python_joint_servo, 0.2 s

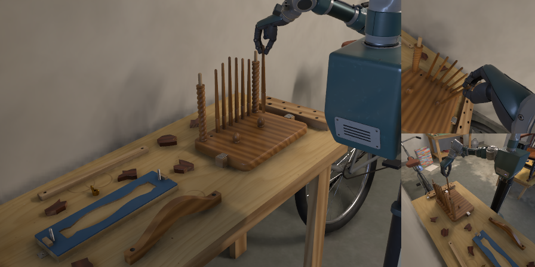R joints 73 65 -50 122 62 -87 48, 523 -225 1112, 11 0 -99, 99 2 11, 0, tips 15 41 124, 24 58 125, 7 54 124, -9 41 59, -20 38 54. Torso joints 695. Base. Camera -337 947 1558, 63 -63 -46, -72 -69 -5
arm.servo_j([1.279, 1.131, -0.881, 2.122, 1.090, -1.514, 0.840])
arm.gripper.move(0.000)
arm.move_thumb(0.015, 0.041, 0.124)
arm.move_index(0.024, 0.058, 0.125)
arm.move_middle(0.007, 0.054, 0.124)
arm.move_ring(-0.009, 0.041, 0.059)
arm.move_little(-0.020, 0.038, 0.054)
torso.move(0.695)
base.move(0.000, 0.000, 0.000)

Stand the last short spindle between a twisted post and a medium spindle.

arm.servo_j([1.321, 0.947, -0.928, 2.085, 1.001, -1.608, 0.925])
arm.move_thumb(0.016, 0.049, 0.121)
arm.move_index(0.023, 0.052, 0.123)
arm.move_middle(0.006, 0.052, 0.123)
arm.move_ring(-0.010, 0.040, 0.059)
arm.move_little(-0.019, 0.038, 0.054)
